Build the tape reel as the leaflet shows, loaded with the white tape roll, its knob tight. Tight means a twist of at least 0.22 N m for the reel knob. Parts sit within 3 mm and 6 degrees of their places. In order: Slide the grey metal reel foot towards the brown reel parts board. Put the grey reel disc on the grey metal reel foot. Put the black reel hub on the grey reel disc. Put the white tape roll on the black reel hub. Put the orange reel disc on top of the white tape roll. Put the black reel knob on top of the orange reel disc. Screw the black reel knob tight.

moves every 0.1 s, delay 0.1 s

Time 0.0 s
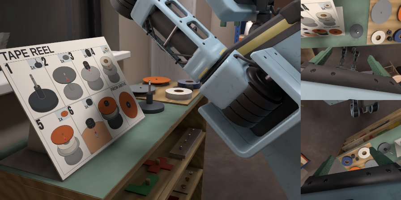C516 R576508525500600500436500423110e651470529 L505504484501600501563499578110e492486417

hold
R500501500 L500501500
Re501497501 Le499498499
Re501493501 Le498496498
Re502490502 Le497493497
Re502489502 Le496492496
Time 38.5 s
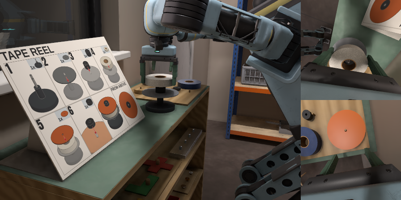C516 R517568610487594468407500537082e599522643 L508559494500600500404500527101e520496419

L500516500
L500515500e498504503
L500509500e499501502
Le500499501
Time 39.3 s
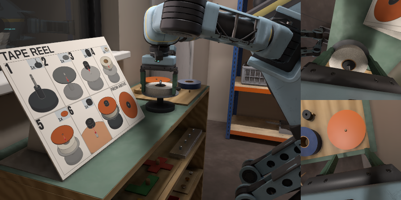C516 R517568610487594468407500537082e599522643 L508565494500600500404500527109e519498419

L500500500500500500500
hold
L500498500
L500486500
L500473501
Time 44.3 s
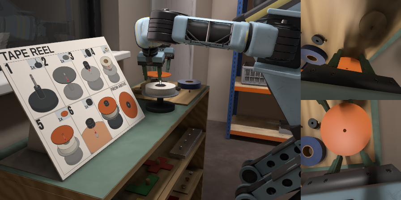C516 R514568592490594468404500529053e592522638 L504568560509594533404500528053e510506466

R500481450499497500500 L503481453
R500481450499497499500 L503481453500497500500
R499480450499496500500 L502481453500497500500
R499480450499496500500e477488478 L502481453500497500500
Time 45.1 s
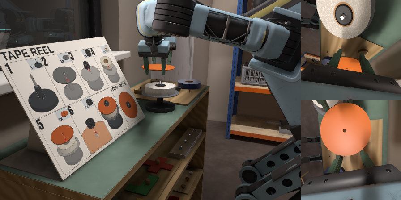C516 R513553551493594467402500522053e574514621 L506552518507594534402500521053e517498424

R500494447499496500500e479495467 L503494450
R500497446499497500500e480496465 L503498449500497500500
R500501447499497500500e481498463 L503501451500497500500
R500504451499497500500e484500465 L502504454500497500500
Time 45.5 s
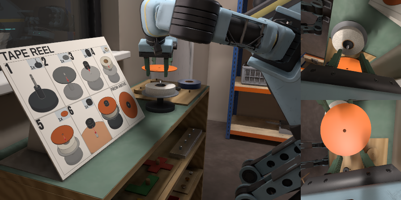C516 R513551527494594467401500517053e565512606 L507551494505594534401500516053e527502405

R499509460499497500500 L502509464
R500514471 L502514475500498500500
R500511483499498500500 L502511487
R500505492 L501505496
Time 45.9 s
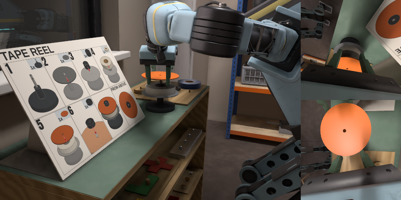C516 R513556517495594467401500515053e562514597 L508556484504594534401500514053e535507395

R500502496 L500502500
hold
hold
hold
R502502497 L502502501
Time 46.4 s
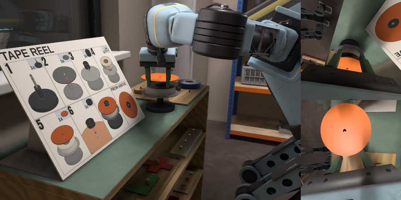C516 R512556517495594466401500514053e562514597 L508556484504594533401500514053e535507395

R502504497 L502504500
R502506497 L502506501
R501506498 L501506501
R501506498 L501506502
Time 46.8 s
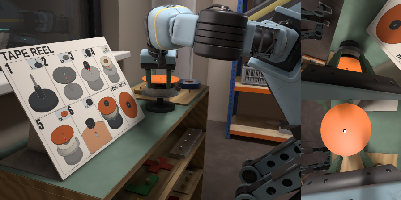C516 R513559517495594466401500514053e562515597 L508558484504594533401500513053e535508394

R500507498 L500507502
R500509498 L500508502
R501509497 L501509501
R501506497 L501506501
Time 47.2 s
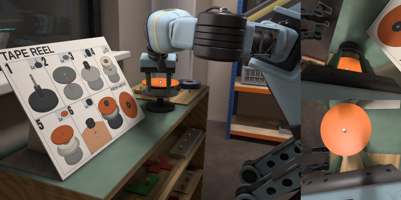C516 R513562517495594466401500514053e562517597 L508562484504594533401500513053e535509394

hold
hold
R501494503500500500528 L500494496501500499515
R502487509 L499485492500499499500
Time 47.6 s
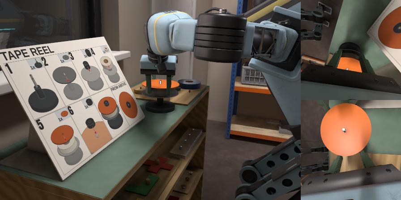C516 R513560517495594466401500514069e562517597 L508560482505594534401501513064e536509394

R501479515500501500500 L500474496498496500500
R501476520500502500500 L503470507495492500500
R502486534500503500500e512491528 L508479527494490499500
R502500547500504500500 L513494544494490498500e469476541
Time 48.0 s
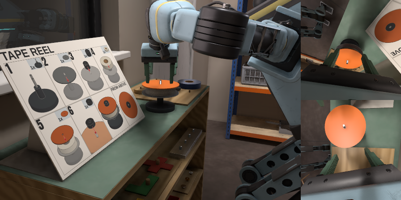C516 R514553526494594466401500517081e565513605 L510551487502596529400501503068e532504398

R501507553500504500500 L515501553494490499500e467474550
R501507552499504500500 L515501553494489499500e469477556
R502507552500504500500 L515503552494489499500e473479561
R502507552500504500500 L515505552494489499500
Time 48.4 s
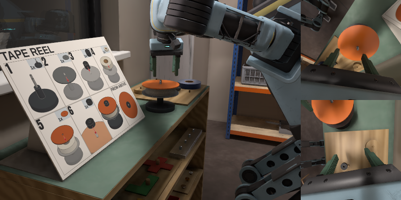C516 R515557552491594467403500524081e574515621 L517552512500598519401503485068e519494422

R502508552500503499500 L515508552495489499500
R501508553500503499500 L515512552495489499500
R501508552501504500500 L515515551494489499500e493493568
R502508552500504500500 L515516549494490499500
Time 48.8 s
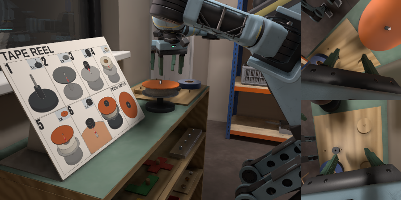C516 R515560574490594467404500529081e584518632 L524557535500600509405503469068e513490451

R502507552500504500500e524502520 L515517549495490500500
R501507552500504500500e522501517 L514517547495490500500
R501508551501504500500e521501515 L512517541496491499500
R501510549500503500500 L510515532497493499500
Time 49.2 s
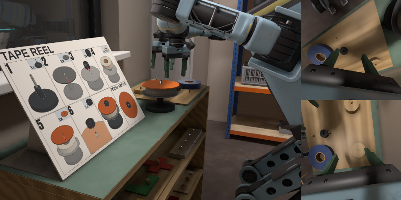C516 R516563594489594467406500534081e594520640 L529564552500600502410501457068e516492477

R501511541500503500500 L506510520498495500500
R501511532501503500500 L503506511
R501508520 L501503504500499500500
R500505510500501500500
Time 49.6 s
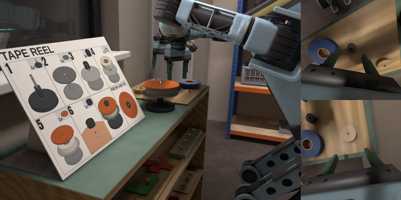C516 R517568609488594468407500537081e599522643 L531567558500600500412500453068e518494484

hold
hold
R500500500
hold
L499500500500500500484
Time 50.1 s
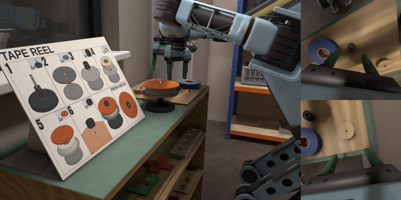C516 R516568609487594468407500538081e599522643 L531567558500600500412500453066e518494484

L500504499
L500508498
L500510497
L500510498
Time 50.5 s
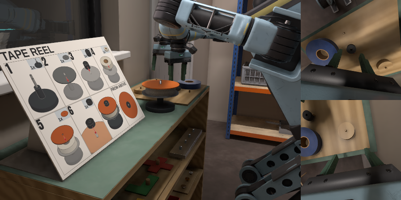C516 R517568609487594468407500538081e599522643 L531570557500600500412501453052e517495484

L500513499
L500517499
L500518499
L500516500
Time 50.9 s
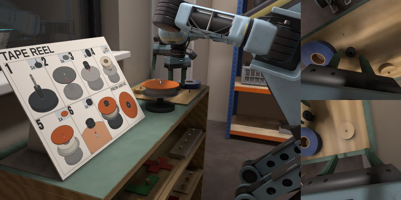C516 R517568609487594468407500538081e599522643 L531576557500600500412500453052e516499484

L500509500
hold
L500500500
hold
L500500500500500500472
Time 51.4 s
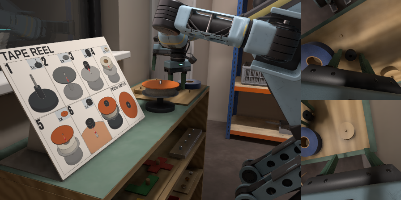C516 R516568609487594468407500538081e599522643 L531579557500600500412500453052e516500485

hold
hold
hold
hold
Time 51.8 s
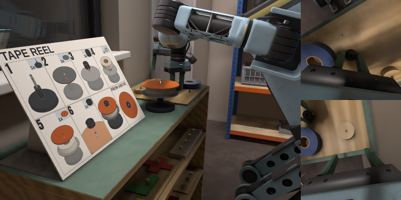C516 R517568609487594468407500538081e599522643 L531579557500600500412500453032e516500485

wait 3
L500488500
L500477499
L497472491500496500500
L494473481500491500500e499479480
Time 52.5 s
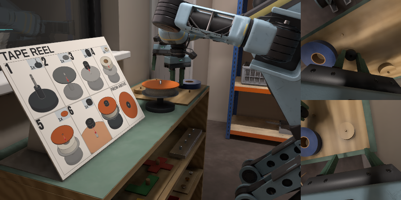C516 R517568609487594468407500538081e599522643 L530571555500600500413500451032e516496482

L491475472500487500500
L490476465499484500500
L489476462499483500500
L488476463500483500500
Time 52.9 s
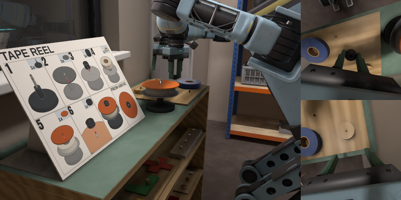C516 R516568609487594468407500538081e599522643 L526560541500600500426500433032e515487467

L488476462500482500500
L489477462499482499500
L489481463499483499500e506489462
L489486464499485500500e507491463
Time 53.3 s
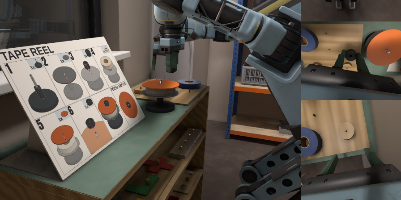C516 R516568609487594468407500538081e599522643 L521551525500600501446501416032e516482449

L489491464500485500500e505501463
L489495465500485500500e502512463
L489498465499486500500
L489500466499487500500
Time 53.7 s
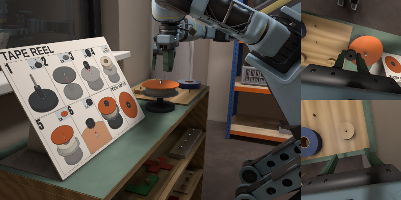C516 R516568609487594468407500538081e599522643 L516548508500600500468500405032e518485433

L491500471500488500500
L493500478500491500500e505509478
L496500487500495500500e501511489
Le499508496
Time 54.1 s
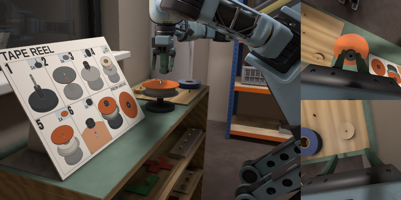C516 R517568609487594468407500538081e599522643 L513548500500600501479501402032e520489423

L499500499
hold
hold
hold
L495506502
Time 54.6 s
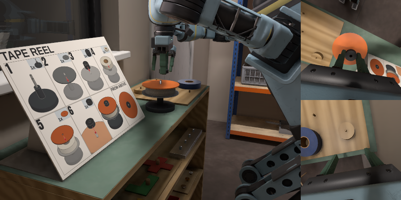C516 R517568609487594468407500538081e599522643 L513548499500600501479501402032e520490423

L491512504
L493515503
L497513501
L500512500
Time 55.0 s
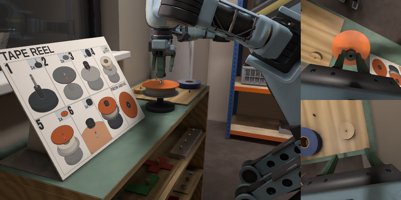C516 R516568609487594468407500538081e599522643 L510553501500600500479500402032e519492424

L500511500
L500507500
hold
hold
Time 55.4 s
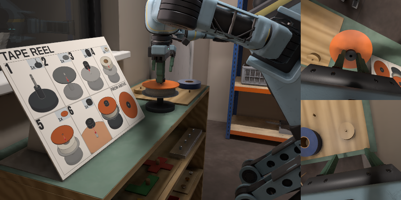C516 R517568609487594468407500538081e599522643 L510556500500600500479500402032e518493424

L500502500500521500500
L500502500500543500500
L500502500500553500500e499504500
L500502501500554500500
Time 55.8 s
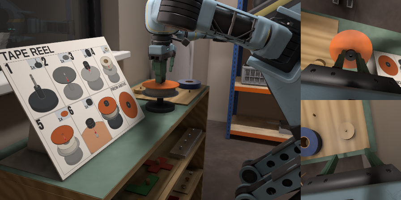C516 R517568609487594468407500538081e599522643 L510556500500600500443500418032e518495424

L500502501500553500500
L500501501500553500500
L501501501500553500500e499504500
L501501501500553500500
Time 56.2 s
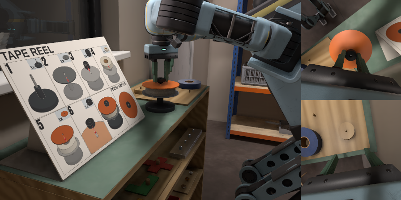C516 R516568609487594468407500538081e599522643 L510556500500600500400500492032e517497424

L501501501500553500500
L501501501500554500500e499504500
L501501501500554500500
L501501501500554500500
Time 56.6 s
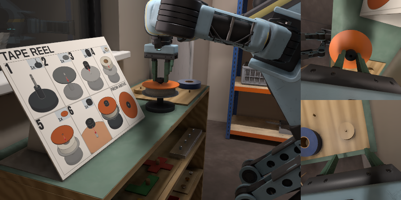C516 R516568609487594468407500538081e599522643 L510556500500600500424500565032e517499424

L501501501500554500500e499504501
L501501501500554499500
L501501501500553499500
L501501501500553500500e499503502
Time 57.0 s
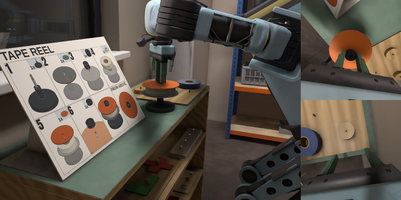C516 R516568609487594468407500538081e599522643 L510556500500600500492500600032e516501424

L501501501500553500500
L501501501500553500500
L501501501499553500500e499502501
L501501501499553500500
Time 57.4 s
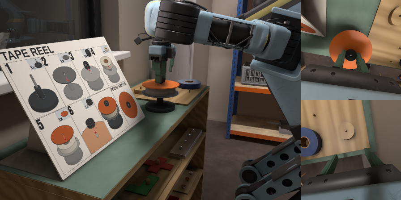C516 R516568609487594468407500538081e599522643 L510556500500600501556500583032e516503424

L501501501500554500500
L501501500500550500500
L501501500500532500500e500499502
hold
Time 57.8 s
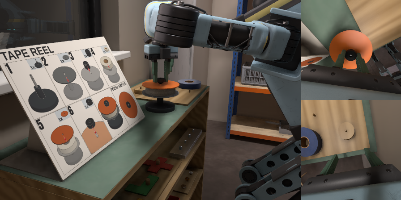C516 R516568609487594468407500538081e599522643 L510556500500600500597500524032e516504424

hold
hold
L501500501500496500516
L501499501500488500500
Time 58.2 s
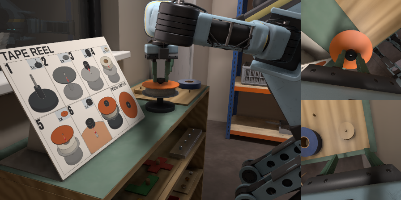C516 R516568609487594468407500538081e599522643 L510556501500600500598500522036e516503424

L500499500500470500500
L500499500500454500500
L500500500500446500500e501495499
L500500500500445500500
